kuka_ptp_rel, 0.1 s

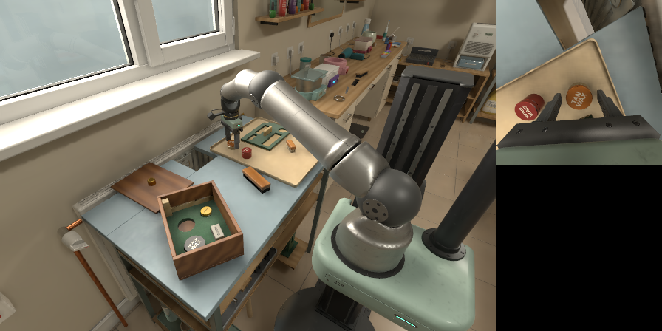R joints 103 66 -27 55 27 64 -104, -246 -631 31, 0 0 -100, -39 -92 0, 68. Torso joints 488. Base. Camera 515 -13 625, -66 -46 -60, -57 82 -1

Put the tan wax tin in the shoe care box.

PTP_REL {A1 0.01, A2 0.04, A3 0.00, A4 -0.06, A5 0.00, A6 0.03, A7 0.02}
